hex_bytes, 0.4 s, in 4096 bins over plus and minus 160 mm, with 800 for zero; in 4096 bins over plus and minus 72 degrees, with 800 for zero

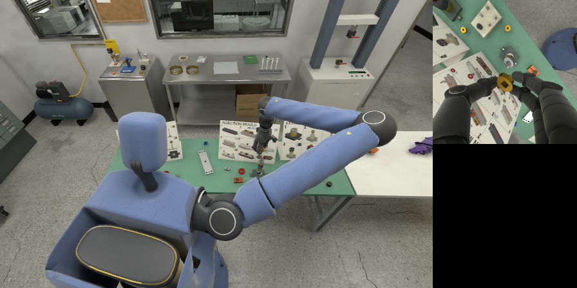R 247 954 813, 4 100 7, -74 8 -67, 22, tips 0 -24 176, 15 23 178, -15 19 178. Base. Camera 2012, -3 74 67, 100 3 0

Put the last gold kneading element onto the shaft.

88C81B8347FF8037FEF358008008008008008008008008007FF7FF7FF
